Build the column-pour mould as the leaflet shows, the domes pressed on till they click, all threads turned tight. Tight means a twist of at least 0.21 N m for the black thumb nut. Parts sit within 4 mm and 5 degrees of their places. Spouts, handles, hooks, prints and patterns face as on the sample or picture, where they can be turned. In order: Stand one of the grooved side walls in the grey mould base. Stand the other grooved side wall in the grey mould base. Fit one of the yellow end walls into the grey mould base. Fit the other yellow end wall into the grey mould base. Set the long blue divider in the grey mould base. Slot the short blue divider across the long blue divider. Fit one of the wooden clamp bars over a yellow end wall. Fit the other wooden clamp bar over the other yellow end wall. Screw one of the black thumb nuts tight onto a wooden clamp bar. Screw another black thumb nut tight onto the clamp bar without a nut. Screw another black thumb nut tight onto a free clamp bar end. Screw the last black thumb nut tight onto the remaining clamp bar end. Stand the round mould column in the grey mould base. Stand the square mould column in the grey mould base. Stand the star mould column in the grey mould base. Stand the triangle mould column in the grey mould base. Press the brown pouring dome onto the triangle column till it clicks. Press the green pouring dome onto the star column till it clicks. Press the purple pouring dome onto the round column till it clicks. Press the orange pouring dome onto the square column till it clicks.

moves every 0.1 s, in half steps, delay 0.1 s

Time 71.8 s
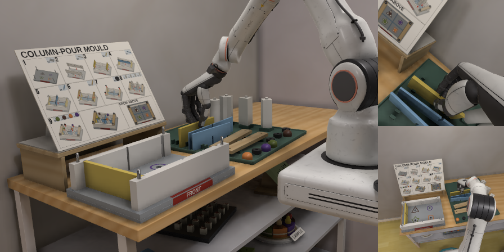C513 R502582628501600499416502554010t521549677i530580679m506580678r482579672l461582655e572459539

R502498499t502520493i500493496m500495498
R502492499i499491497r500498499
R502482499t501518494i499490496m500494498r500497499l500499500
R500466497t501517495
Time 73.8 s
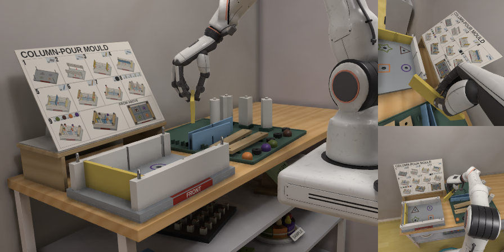C513 R498552591502600502402502483007t522553676i530582678m505579678r482577672l461578655e579448519

R493490434497462500500
R494490433497462500500
R494492433497462500500
R495492435497462500500
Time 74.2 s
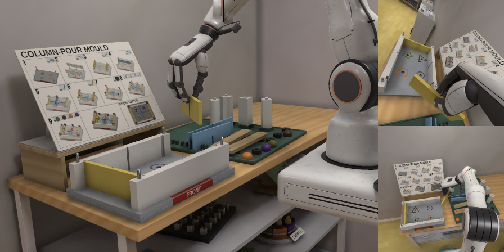C513 R497550577502600502410502456007t522553676i529582678m505579678r483576672l461578655e579447516

R494490436497462500500
R494490436497464500500
R495494437499464498500
R495504445499468498500
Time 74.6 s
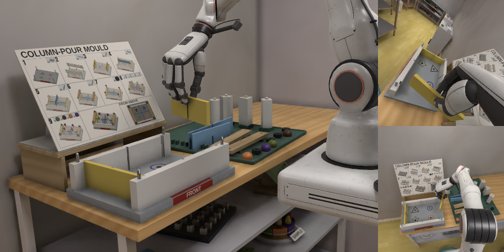C513 R495548563501600502426502433007t522553676i529582678m505579678r483576672l461578655e578447514

R495514452497472500500
R497524465497478500500
R499528474497486500500t499516494
R500530483497492500500
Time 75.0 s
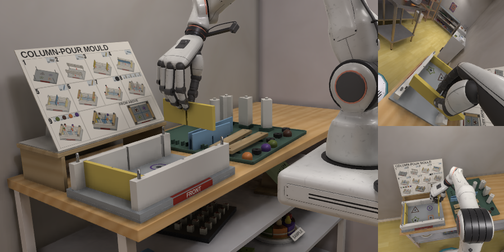C513 R494552554501600502440503420007t522553676i529582678m505579678r483576672l461578655e575447514

R500528490498496501500
R502522496500498500500
R502514499
hold
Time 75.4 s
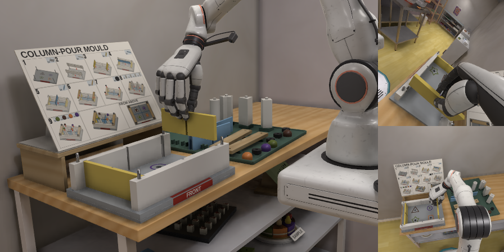C513 R494558552502600502443502418007t522552676i529582678m505579678r483576672l461578655e573448515

hold
R504498499
hold
hold
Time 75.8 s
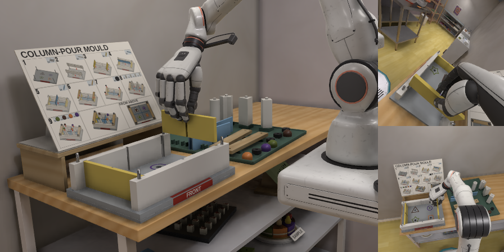C513 R494558552502600502443502418007t522552676i529582678m505579678r483576672l461578655e573448515

R500500500500496503500
R500502503498492504500
R501504504497490502500
R501504504498490501500
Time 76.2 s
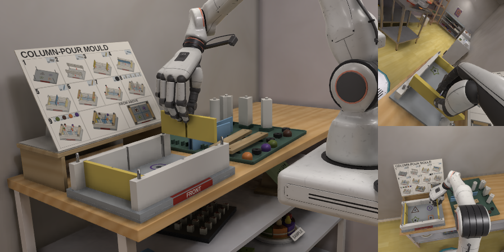C513 R494559553500600501446500416007t522552676i529582678m505579678r483576672l461578655e572449517

hold
hold
R502498499
hold
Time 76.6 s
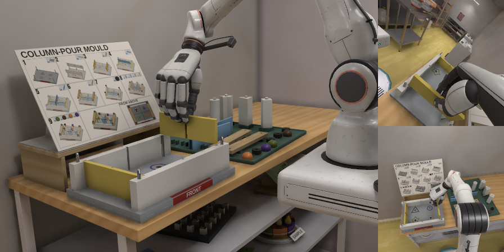C513 R493560553500600500449500414007t522552676i529582678m505579678r483576672l461578655e571450518

Rt498516495
hold
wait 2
R504498499
hold
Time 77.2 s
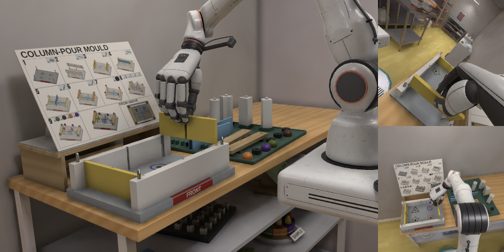C513 R494560553500600500449500414007t521552676i529582678m505579678r483576672l461578655e571450518

hold
hold
R500500500500500497500
R500502500
R500506500
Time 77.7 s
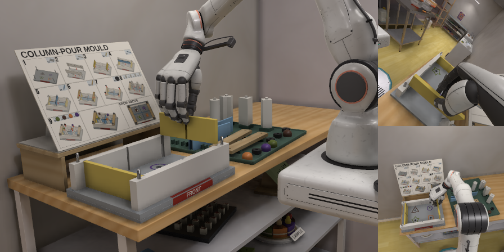C513 R494560553501600500449501414007t521552676i529582678m505579678r483576672l461578655e570450518

R502508499
R502508499
R502504499
hold
